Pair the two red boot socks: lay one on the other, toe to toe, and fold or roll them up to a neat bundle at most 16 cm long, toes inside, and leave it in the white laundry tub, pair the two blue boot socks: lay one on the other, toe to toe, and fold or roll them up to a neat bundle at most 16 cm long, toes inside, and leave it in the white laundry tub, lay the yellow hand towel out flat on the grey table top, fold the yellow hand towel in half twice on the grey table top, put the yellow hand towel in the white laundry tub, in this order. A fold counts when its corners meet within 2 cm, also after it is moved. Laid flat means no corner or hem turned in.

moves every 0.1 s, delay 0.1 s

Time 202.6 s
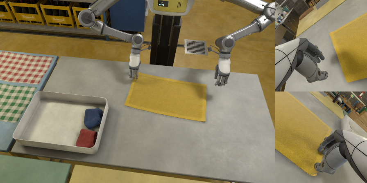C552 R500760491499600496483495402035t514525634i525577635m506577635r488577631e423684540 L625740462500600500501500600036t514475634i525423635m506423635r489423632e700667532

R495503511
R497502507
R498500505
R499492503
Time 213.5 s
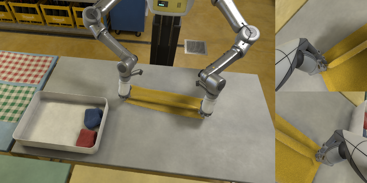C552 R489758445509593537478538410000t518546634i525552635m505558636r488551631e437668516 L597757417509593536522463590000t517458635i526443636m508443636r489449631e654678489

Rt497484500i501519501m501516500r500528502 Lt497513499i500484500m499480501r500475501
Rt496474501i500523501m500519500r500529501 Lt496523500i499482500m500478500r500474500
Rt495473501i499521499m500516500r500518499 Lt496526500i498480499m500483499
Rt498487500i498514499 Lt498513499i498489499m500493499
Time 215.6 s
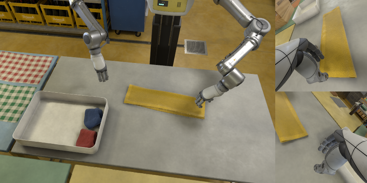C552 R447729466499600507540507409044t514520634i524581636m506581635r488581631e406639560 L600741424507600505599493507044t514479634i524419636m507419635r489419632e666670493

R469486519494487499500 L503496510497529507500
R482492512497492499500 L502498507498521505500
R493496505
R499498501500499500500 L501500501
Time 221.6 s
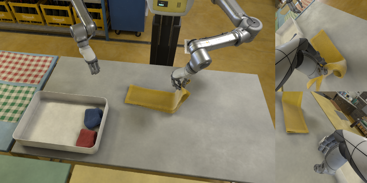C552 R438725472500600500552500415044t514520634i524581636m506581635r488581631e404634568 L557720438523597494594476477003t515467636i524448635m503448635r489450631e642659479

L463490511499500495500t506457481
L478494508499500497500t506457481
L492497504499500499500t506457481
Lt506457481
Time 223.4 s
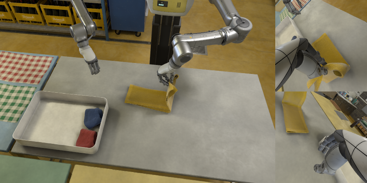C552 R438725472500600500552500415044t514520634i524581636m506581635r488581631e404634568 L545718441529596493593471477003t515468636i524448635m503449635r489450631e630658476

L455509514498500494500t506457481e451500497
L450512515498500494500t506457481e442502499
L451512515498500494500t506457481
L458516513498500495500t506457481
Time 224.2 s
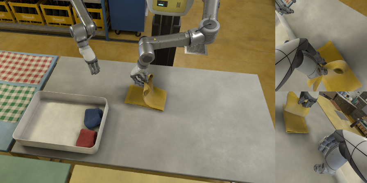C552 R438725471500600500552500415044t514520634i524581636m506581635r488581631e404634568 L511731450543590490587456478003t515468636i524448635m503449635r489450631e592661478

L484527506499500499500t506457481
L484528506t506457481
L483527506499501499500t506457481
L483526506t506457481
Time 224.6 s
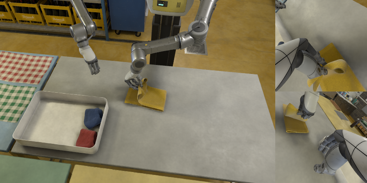C552 R438725472500600500552500415044t514520634i524581636m506581635r488581631e404634568 L503743452544589490587455479003t515468636i524448635m503449635r489450631e581668483

L484526506t506457481e466510519
L487522505499500500500t506457481e469503518
L491515504t506457481e475502515
L496507503499500500500t506457481
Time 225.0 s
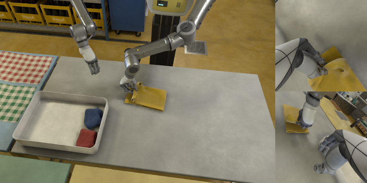C552 R438725471500600500552500415044t514520634i524581636m506581635r488581631e404633568 L495755454545588489586453478003t515468636i524448635m503449635r489450631e567672491

Lt506457481
Lt506457481
Lt506457481
Lt506457481
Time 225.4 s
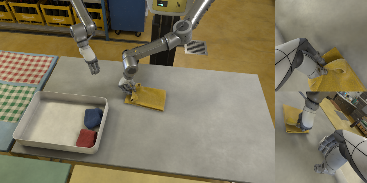C552 R438725471500600500552500415044t514520634i524581636m506581635r488581631e404634568 L494756454545588489586453479003t515468636i524448635m503449635r489450631e566673491

Lt506457481
Lt506457481
L503498502t506457481
Lt506457481
Lt506457481
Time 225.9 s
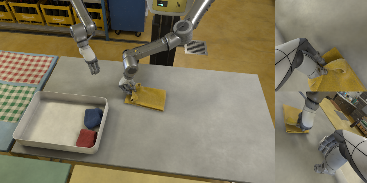C552 R438725472500600500552500415044t514520634i524581636m506581635r488581631e404634568 L495756454545588489586453479003t515468636i524448635m503449635r489450631e566672491

L502499502t506457481
Lt506457481
L502495501t506457481
L502486500t506457481
L502479499t506457481
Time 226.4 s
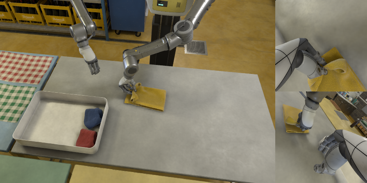C552 R438725471500600500552500415044t514520634i524581636m506581635r488581631e404634568 L495754453545588489586453479003t515468636i524448635m503449635r489450631e567671490

L502478499t506457481
L500486499t506457481
L497503501t506457481
L496517503t506457481
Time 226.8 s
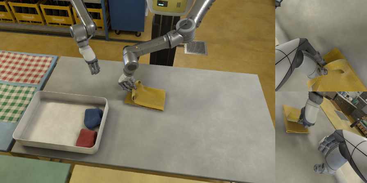C552 R438725472500600500552500415044t514520634i524581636m506581635r488581631e404634568 L494749453545589489586454479003t515468636i524448635m503449635r489450631e567669490

L497520503t506457481
L498514503t506457481
Lt506457481
L502500502t506457481
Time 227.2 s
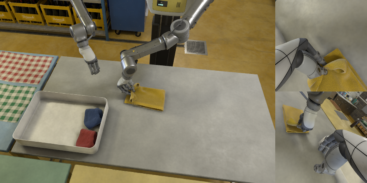C552 R437725472500600500552500415044t514520634i524581636m506581635r488581631e404634568 L492756453546588489586453479003t515468636i524448635m503449635r489450631e562673494

Lt506457481
Lt506457481
Lt506457481
Lt505459483i495518491m503509495r500497501
Lt503475491i500500499m503498499r500488502
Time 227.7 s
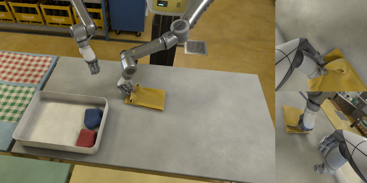C552 R438725471500600500552500415044t514520634i524581636m506581635r488581631e404634568 L492756453545588489586453479003t515468636i524448635m503449635r489450631e562673494

Lt499499498i501482501m502480501r500476502
Lt498513499i500473500m500477500r500475500
Lt497518499i499479499m500482499r500483499
Lt498513500i499486499m500487499r500492498
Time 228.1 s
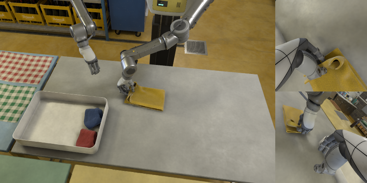C552 R438725471500600500552500415044t514520634i524581636m506581635r488581631e404634568 L492756453545588489586453479021t516468634i526431636m506431636r489427633e562673494

Lt499504500i499496500m500494500r500497499
Lt500499500
L502498502500500503500i500501500
L501498502503500511500e521500487
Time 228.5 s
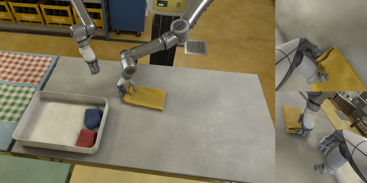C552 R438725472500600500552500415044t514520634i524581636m506581635r488581631e404634568 L492756453546588489586453479045t514480634i524418635m507419635r489419631e562673494

L502499501505500521500
L502500501508500530500
L498499503508500531500e545524489
L486499505506500521500
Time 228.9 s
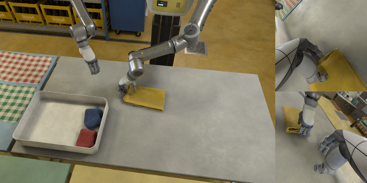C552 R438725471500600500552500415044t514520634i524581636m506581635r488581631e404634568 L491756454520598495595479476044t514479634i525419635m507419635r489419631e579676486

L478492507503499510500
L481476507501499504500
L500464502500494501500
L527467498500484500500
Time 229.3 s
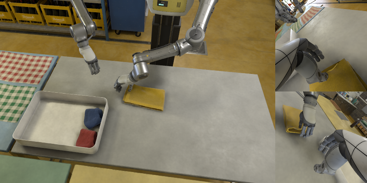C552 R437726472500600500552500415044t514520634i524581636m506581635r488581631e404633568 L482750456500600500597500477044t514479634i525419635m507419635r489419631e585677484

R509499499500502501500 L549478497500474500500
R519503499500506501500 L558488497500468501500
R530508499500511500500 L559494499501466501500
R540512498500516500500 L557496499501466500500
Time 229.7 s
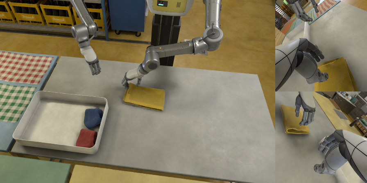C552 R441726471499600501549501413044t514520634i524581636m506581635r488581631e404635567 L499742454500600499600500509044t514479634i525419635m507419635r489419631e607675479

R548515497500519500500 L556496497500465500500
R553516495499520500500 L558496496500465500500
R555515494499521500500e511547470 L560497496500465500500e543519516
R555514494499521500500e516546465 L561497496500464499500
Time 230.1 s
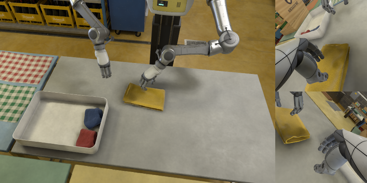C552 R459732470499600501525502403044t514520634i524581636m506581635r488581631e405650562 L522740453499600500583501556044t514479634i525419635m507419635r489419631e631685484

R551513495499520500500e520543464 L557497496500466499500
R539510497499515500500 L546497497500473499500
R526507498499510500500 L532498499500482499500
R513503500 L516499500500491499500
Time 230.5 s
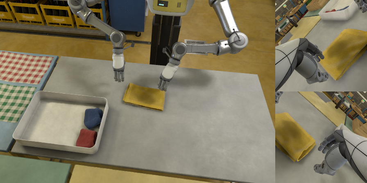C552 R480738467500600500497500400044t514520634i524581636m506581635r488581631e413667548 L545739451499600500548501588044t514479634i525419635m507419635r489419631e645690491

hold
R500499501500500500500 L501500501500499499500
hold
R501499501
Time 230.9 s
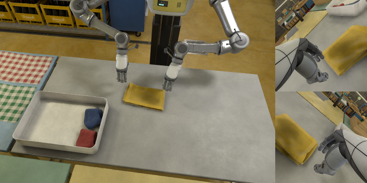C552 R483739467500600500493500400044t514520634i524581636m506581635r488581631e415670546 L548738451500600500541501591044t514479634i525419635m507419635r489419631e647691492

hold
hold
L500500500
R502499501
hold
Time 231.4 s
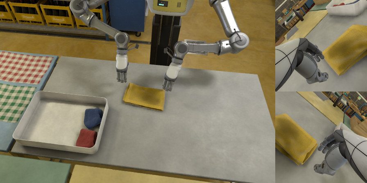C552 R483739467500600500493500400044t514520634i524581636m506581635r488581631e415670546 L548739451500600500540500591044t514479634i525419635m507419635r489419631e647691492

hold
R482493503500493500500 L490500501500508500500
R462488506500485500500 L477500501501518499500
R447483508500480500500 L463500501501527498500
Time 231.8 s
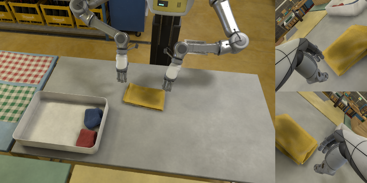C552 R481738467500600500496500400044t514520634i524581636m506581635r488581631e413668548 L547739451500600500544500590044t514479634i525419635m507419635r489419631e646691491

R440481508500477500500e481447536 L454501501501533499500
R436480508500475500500e487442531 L451501500501536499500e482489490
R438479507500476499500 L452501500501537499500e461472480
R446480506500480499500 L451501500501537499500e451461477
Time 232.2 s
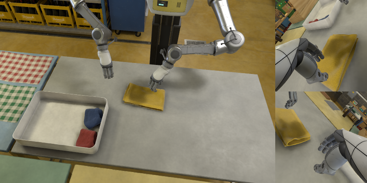C552 R457732470499600501529501404044t514520634i524581636m506581635r488581631e405647563 L529740451503600501579497561044t514479634i525419635m507419635r489419631e635685485

R457483504500484500500 L451501499501536499500
R476490503500491500500 L451504501501535499500
R493495502500497500500 L451506503500532500500
L453510508500527501500
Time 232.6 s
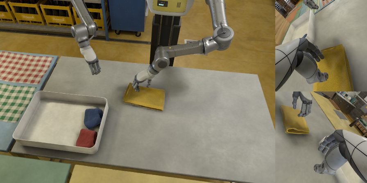C552 R438725472501600500551500414044t514520634i524581636m506581635r488581631e405632567 L505742450507600500600493506044t514479634i525419635m507419635r489419631e605670477

R502498501 L459515510500521500500
L470519509500514500500
L481522507500509500500
L492523504
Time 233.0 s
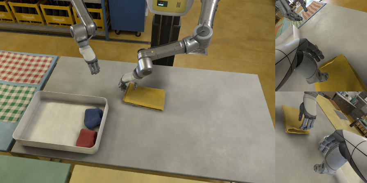C552 R438725472500600500551500414044t514520634i524581636m506581635r488581631e405632567 L490749453507600499598493480044t514479634i525419635m507419635r489419631e588673482

L499521502
L501516501
L501511501
hold
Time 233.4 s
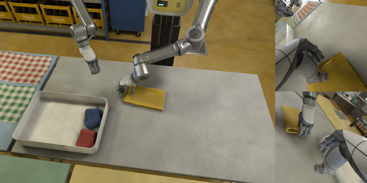C552 R438725472500600500551500414044t514520634i524581636m506581635r488581631e405632567 L488758454507600499597493476044t514479634i525419635m507419635r489419631e581679486

hold
hold
L502499501
hold
hold
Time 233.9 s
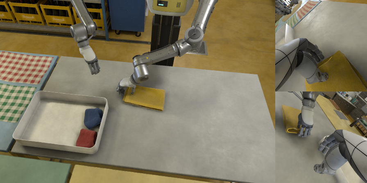C552 R438725472500600500551500414044t514520634i524581636m506581635r488581631e405632567 L488760454507600499597493477043t514479634i525419635m507419635r489419631e581680487

L503499501t500497500i500503500m500503500r500503500
L504499501t501496500i500505500m500505500r500505500
L505499501m500505500r500505500
L505498501t501497500i500504500m500505500r500505500
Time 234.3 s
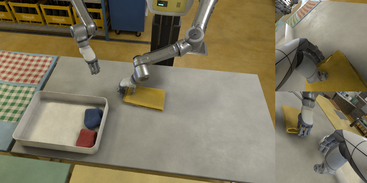C552 R438725472500600500551500414044t514520634i524581636m506581635r488581631e405632567 L488760454507600499597493477037t514476634i525423635m507423635r489423631e581680486

L505498500t500497500i500504500m500505500r500505500
L505499500t500497500i500504500m500505500r500505500
L505499501t500497500i500504500m500505500r500505500
L504499501t500497500i500504500m500505500r500505500
